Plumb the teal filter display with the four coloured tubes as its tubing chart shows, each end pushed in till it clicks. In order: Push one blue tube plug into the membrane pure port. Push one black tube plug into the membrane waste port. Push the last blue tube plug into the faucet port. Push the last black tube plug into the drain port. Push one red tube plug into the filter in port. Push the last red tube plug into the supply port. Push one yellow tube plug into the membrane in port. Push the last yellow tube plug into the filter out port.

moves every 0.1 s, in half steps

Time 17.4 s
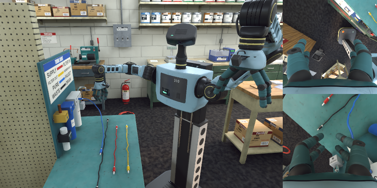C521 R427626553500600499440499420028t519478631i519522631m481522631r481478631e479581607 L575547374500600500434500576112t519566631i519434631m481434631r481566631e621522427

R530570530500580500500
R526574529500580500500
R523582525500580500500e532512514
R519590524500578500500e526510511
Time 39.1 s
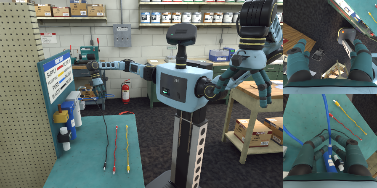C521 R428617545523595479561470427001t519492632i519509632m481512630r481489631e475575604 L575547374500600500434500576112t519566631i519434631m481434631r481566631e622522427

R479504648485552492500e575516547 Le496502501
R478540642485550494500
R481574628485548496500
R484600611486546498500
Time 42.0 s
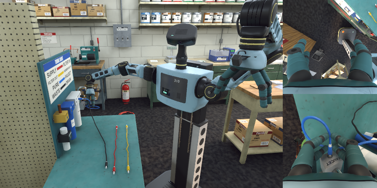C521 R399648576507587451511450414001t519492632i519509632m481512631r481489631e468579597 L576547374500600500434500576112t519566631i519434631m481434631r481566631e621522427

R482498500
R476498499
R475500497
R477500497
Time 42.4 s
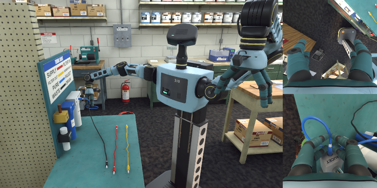C521 R397648576508587451511450414001t519492632i519509632m481512631r481489631e464579594 L576547374500600500435500576112t519566631i519434631m481434631r481566631e621522427

R477500497
hold
hold
hold
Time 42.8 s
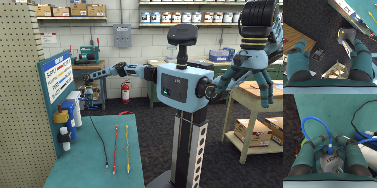C521 R396648576508587451511450414001t519492632i519509632m481512631r481489631e463579592 L577547374500600500435500576112t519566631i519434631m481434631r481566631e621522427

hold
R494500501
R502500500
R504500501
R506500499
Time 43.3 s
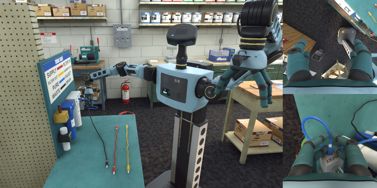C521 R396648576507587451511450414001t519492632i519509632m481512631r481489631e464579594 L576547374500600500434500575112t519566631i519434631m481434631r481566631e621522427

hold
hold
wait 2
Rt500530479i500459467m500460471r500538471
R502500500t500514490i500477485m500477487r500522487
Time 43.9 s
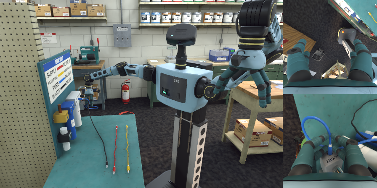C521 R396648576507587451511450414001t519492632i519509632m481512631r481489631e465579595 L575547374500600500434500576112t519566631i519434631m481434631r481566631e621522427

Rt500494497i500503497m500500498r500498498
R500500500t500487499i500513499m500509500r500489500
Rt500486500i500515500m500510500r500488500
Rt500489501m500510501r500489501
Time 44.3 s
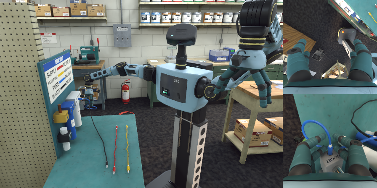C521 R396648576507587451511450414020t519481630i519517630m481520631r481482630e465579595 L576547374500600500434500576112t519566631i519434631m481434631r481566631e621522427

R500498500t500497501i500505501r500496501
R502494502m500503500
R509482509
R521468519t500501500r500501500
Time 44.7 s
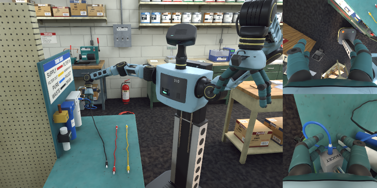C521 R396648576507587451511450414029t519477631i519523631m481526631r481477631e465578595 L575547374500600500434500576112t519566631i519434631m481434631r481566631e621522427

R552462527m500499500
R585456529500498500500m500498500
R600436523502490502500m500497500
R594412512504480501500m500497500
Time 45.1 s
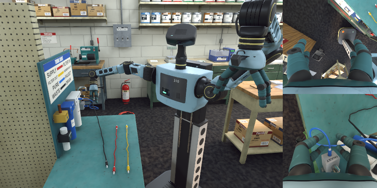C521 R407640581507587451512451414028t519478631i519523631m481524631r481478631e479579607 L575547374500600500434500576112t519566631i519434631m481434631r481566631e621522427

R574392476508470501500
R550384439510464501500
R538386408512458502500
R534394391513454504500
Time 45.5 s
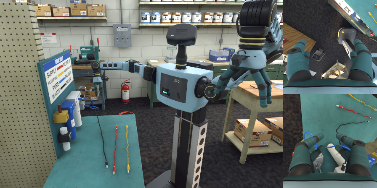C521 R418621573514590459530457415028t519478631i519523631m481522631r481478631e485577610 L576547374500600500434500576112t519566631i519434631m481434631r481566631e621522427

R538414374513450504500
R540438362513448506500
R543472353513446508500
R545502349513444508500
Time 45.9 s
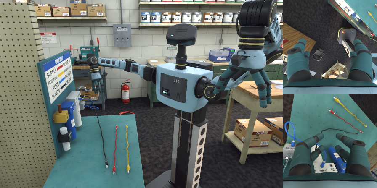C521 R423610554519594471552465422028t519478631i519523631m481522631r481478631e477575605 L575547374500600500434500576112t519566631i519434631m481434631r481566631e621522427

R545528349511442511500
R543546351512442513500
R543558355508442513500e430494425
R544566357508442513500e430494414 Le504496499
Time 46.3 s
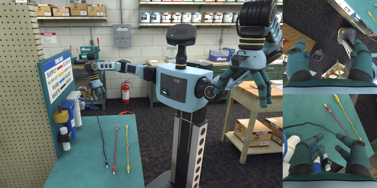C521 R431616526520597487580476445028t519478631i519523631m481522631r481478631e464574594 L575547374500600500434500576112t519566631i519434631m481434631r481566631e622522427

R542568359506444515500e435494406
R540570360504444518500
R540570360502446518500
R542570359502448516500
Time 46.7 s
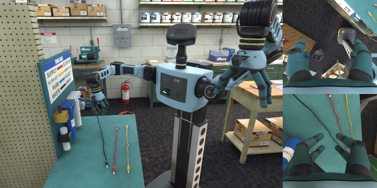C521 R437628502513599497596486474028t519478631i519523631m481522631r481478631e453574576 L575547374500600500434500576112t519566631i519434631m481434631r481566631e622522427

R542570361500452514500
R542570361500454514500
R542570361498456514500e484518363
R542570361496460515500
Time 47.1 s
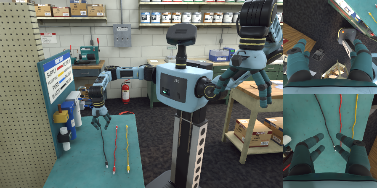C521 R443640478506600501600494501028t519478631i519523631m481522631r481478631e447577553 L576547373500600500434500576112t519566631i519434631m481434631r481566631e622522427

R539566370495466511500
R537560384497474508500
R532548407497484506500
R525536430
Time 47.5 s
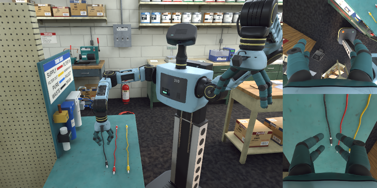C521 R449651457500600501598499518028t519478631i519523631m481522631r481478631e450582532 L576547373500600500434500576112t519566631i519434631m481434631r481566631e622522427

R517522459
hold
hold
hold
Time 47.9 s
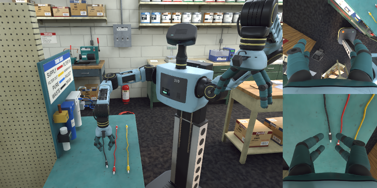C521 R451653452499600500598500519028t519478631i519523631m481522631r481478631e451583527 L576547373500600500434500576112t519566631i519434631m481434631r481566631e622522427

hold
R500500502
R500508502t500503499i500495499m500496499r500504499
R500524502502498500500t500510497i500485495m500486496r500514496
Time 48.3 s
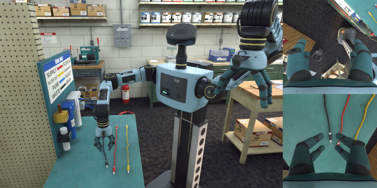C521 R451654452499600500598501519025t519479631i519521631m481521631r481479631e451583527 L576547373500600500434500576112t519566631i519434631m481434631r481566631e622522427

R500546500504494499500t500504499i500493498m500494499r500506499
R500568500504490499500t500510497i500484494m500485495r500515495
R500580500504488501500t500497501i500506502m500505502r500495502e516532472
R500584500504490501500t500496502e519534473
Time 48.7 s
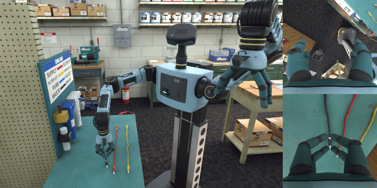C521 R451666451500600503597500524010t519485629i519511628m481512629r481488629e453588524 L576547373500600500434500576112t519566631i519434631m481434631r481566631e622522427

R502574500e517528478
R502556502e514526484
R503536504i500502501
R501518504
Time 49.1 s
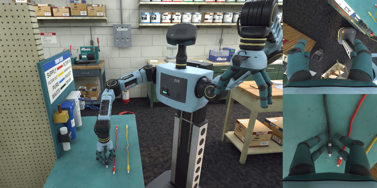C521 R451675451499600504597499526021t519481631i519519631m481518631r481481631e456593521 L576547373500600500434500576112t519566631i519434631m481434631r481566631e622522427

hold
hold
R500504502t500506500i500495500m500496500r500504500
hold
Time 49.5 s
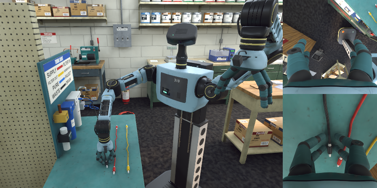C521 R451676451499600503597500526017t519484631i519517631m481518631r481482631e456593521 L576547373500600500434500576112t519566631i519434631m481434631r481566631e622522427

Rt500506500i500495500
Rt500506500i500495500m500496500r500504500
Rt500506500i500495500m500496500r500504500
Rt500506500i500495500m500496500r500504500
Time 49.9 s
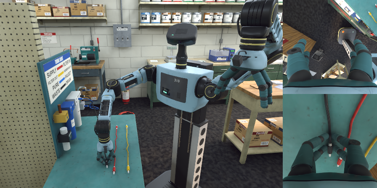C521 R451676451499600503597500526004t519491631i519512631m481515631r481485631e456593521 L576547373500600500434500576112t519566631i519434631m481434631r481566631e622522427

Rt500506500i500495500m500496500r500504500
Rt500506499i500494499m500496500r500504500
Rt500507499i500493499m500501500r500499500
Rt500503499i500497499m500499500r500501500
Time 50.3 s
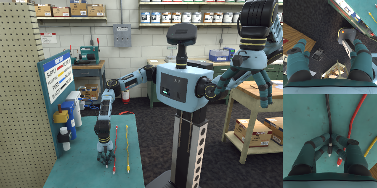C521 R451675451499600503597500526002t519493633i519511633m481515631r481486631e456593521 L576547373500600500434500576112t519566631i519434631m481434631r481566631e622522427

Rt500515493i500479490m500481492r500518492
Rt500525483i500464475m500465479r500534479
Rt500533476i500455462m500457467r500543467
Rr500541467
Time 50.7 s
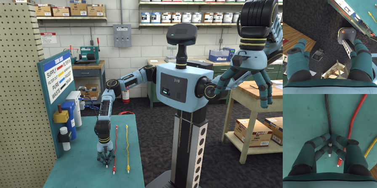C521 R451676451499600504597500526000t519494632i519510631m481512630r481489630e456593520 L576547373500600500434500576112t519566631i519434631m481434631r481566631e622522427

Rr500541468
Ri500457464
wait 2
R499486506
R495466511500502500500
R490442519500516500500
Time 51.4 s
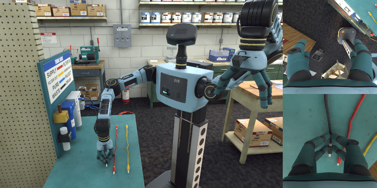C521 R451673452499600504597500525000t519494632i519510631m481512630r481489630e455592522 L576547373500600500434500576112t519566631i519434631m481434631r481566631e622522427

R484430530500534500500
R479430541500554500500
R474436548498566500500
R472446550498574498500e481474551
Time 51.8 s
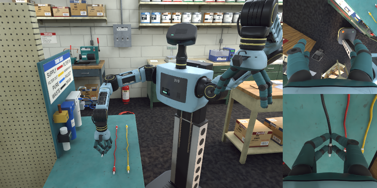C521 R447661458500600503600501494000t519494632i519510631m481512630r481489630e451587530 L576547373500600500434500576112t519566631i519434631m481434631r481566631e622522427

R471454552498578498500e483476553
R470462550500578500500e487478552
R472466548500578500500
R472468546500578500500
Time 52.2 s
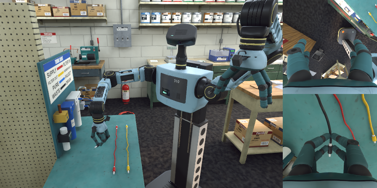C521 R442654466501600502586500450000t519494632i519510631m481512630r481489630e448583539 L576547373500600500434500575112t519566631i519434631m481434631r481566631e622522427

R470470544498578500500
R465472543498578500500
R461474539500578500500
R450478533500576500500
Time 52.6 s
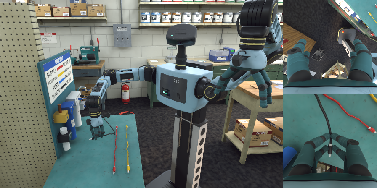C521 R436650473501600500559500419000t518494632i519510631m481512630r481489630e448581547 L576547373500600500434500576112t519566631i519434631m481434631r481566631e622522427

R439486524500576502500e499488506
R427498512500572502500e501496492
R421506500500564502500e503500475
R427510496500542502500
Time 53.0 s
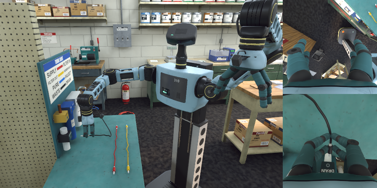C521 R424649475501600500519500402000t518494632i519510631m481512630r481489630e448581547 L576547374500600500435500576112t519566631i519434631m481434631r481566631e622522427

R439512496
R461506497
hold
R496500501
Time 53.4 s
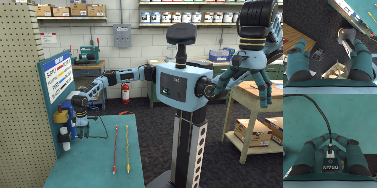C521 R416651474500600501510501401000t518494632i519510631m481512630r481489630e448582542 L576547373500600500434500576112t519566631i519434631m481434631r481566631e622521427

hold
hold
hold
R494498501
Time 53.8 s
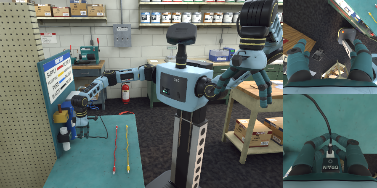C521 R416651474500600500510500401000t518494632i519510631m481512630r481489630e448582542 L576547373500600500434500576112t519566631i519434631m481434631r481566631e622521427

R486496498
R479496497498498498500
R475496497
R478498499
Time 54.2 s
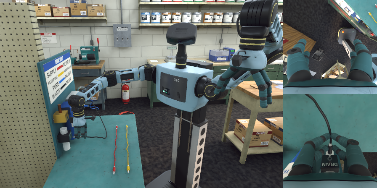C521 R412650473501600500511500401000t518494632i519510631m481512630r481489630e448582540 L576547373500600500434500576112t519566631i519434631m481434631r481566631e622521427

R480498501
R484498500
R486498500
R488498500
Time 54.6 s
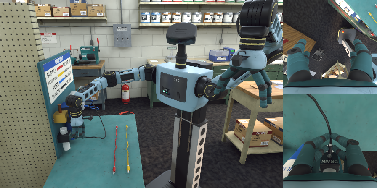C521 R409650473501600500512500401000t519494631i519510631m481512630r481489630e449582538 L576547373500600500434500576112t519566631i519434631m481434631r481566631e622521427

R490500501
hold
hold
hold
hold
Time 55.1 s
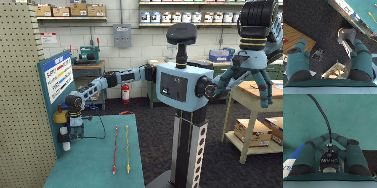C521 R409650473501600500511500401000t519494631i519510631m481512630r481489630e449582537 L576547373500600500434500576112t519566631i519434631m481434631r481566631e622521427

R490498501
R482498500
R476498501
R476500501
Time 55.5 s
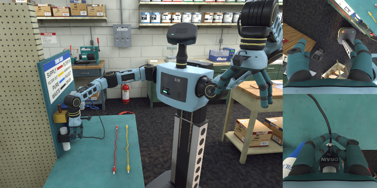C521 R407650473501600500512500401000t519494631i519510631m481512630r481489630e449583535 L576547373500600500434500576112t519566631i519434631m481434631r481566631e622521427

R474500501
R476502499
R480502501
hold
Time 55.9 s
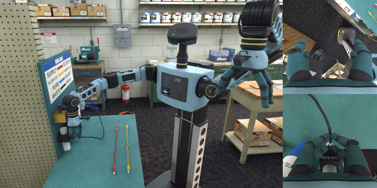C521 R406650473502600500512500401000t519494631i519510631m481512630r481489630e450583533 L577547374500600500434500576112t519566631i519434631m481434631r481566631e622521427

hold
hold
R494502501
R502502502
R506502503
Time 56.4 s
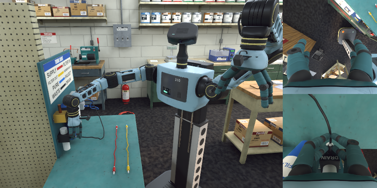C521 R406650473501600500512500401000t519494631i519510631m481512630r481489630e450583534 L576547374500600500434500576112t519566631i519434631m481434631r481566631e622521427

R506500503
hold
hold
hold
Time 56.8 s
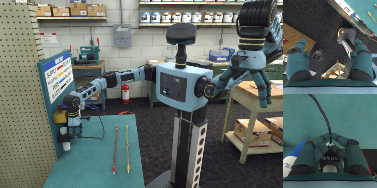C521 R406650473501600500512499401000t519494631i519510631m481512630r481489630e449583535 L575547373500600500434500576112t519566631i519434631m481434631r481566631e622521427

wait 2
R504500501t500531478m500459469r500540469
Rt500521485i500467476m500468479r500531479
Rt500501495i500490493m500490494r500509494
Rt500486499i500510499m500508500r500491500
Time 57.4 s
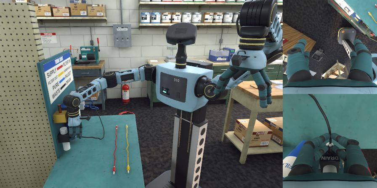C521 R406650473501600499511499401001t518493631i519510631m481512630r481489630e449583535 L575547373500600500434500576112t519566631i519434631m481434631r481566631e622521427

Rt500484500i500513500m500510501r500489501
Rt500484501i500515501m500511501r500488501
Rt500493501i500508501m500507501r500492501
Rt500499500m500502500r500498500
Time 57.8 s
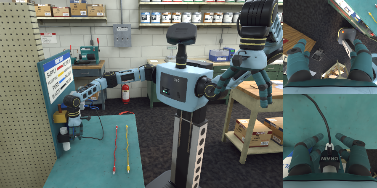C521 R407650473501600500511499401030t518476631i519522631m481522631r481477631e449583535 L576547373500600500434500576112t519566631i519434631m481434631r481566631e622521427

hold
R498498502i500499500r500501500
hold
hold
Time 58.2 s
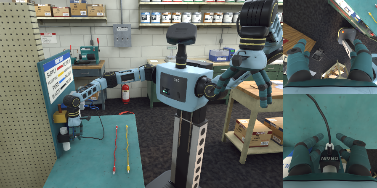C521 R406650473501600500511500401029t518477631i519523631m481522631r481477631e449583535 L576547373500600500434500576112t519566631i519434631m481434631r481566631e622521427

R500498502
hold
R500494502
R506484503
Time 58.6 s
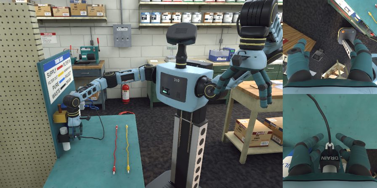C521 R406650473501600500511500401028t518477631i519522631m481522631r481478631e449583535 L576547373500600500434500576112t519566631i519434631m481434631r481566631e622521427

R515472504
R537462507
R560458508
R578464510e492476547
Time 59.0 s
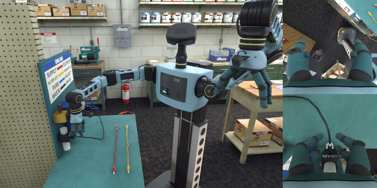C521 R411645473500600500511500401028t518477631i519522631m481522631r481478631e448580540 L576547373500600500434500576112t519566631i519434631m481434631r481566631e622521427

R584472509
R576482510
R560488508
R537492505
